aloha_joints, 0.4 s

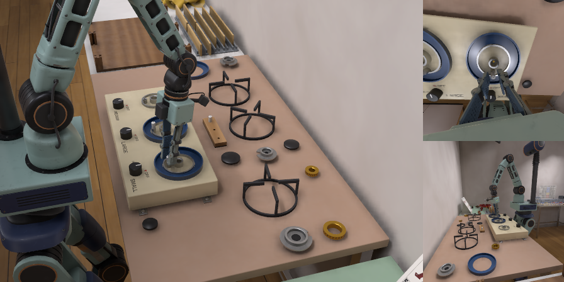R joints -10 21 4 133 -4 36 -3, 319 63 102, -16 -6 -99, 35 -94 0, 24. Torso joints 398. Base. Camera 125 -1054 966, 22 78 -59, 96 -27 0
[-0.177, 0.359, 0.065, 2.329, -0.077, 0.623, -0.050, 0.17, 0.398, 0.000, 0.000, 0.000]

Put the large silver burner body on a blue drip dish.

[-0.157, 0.288, 0.066, 2.307, -0.064, 0.719, -0.073, 0.46, 0.398, 0.000, 0.000, 0.000]
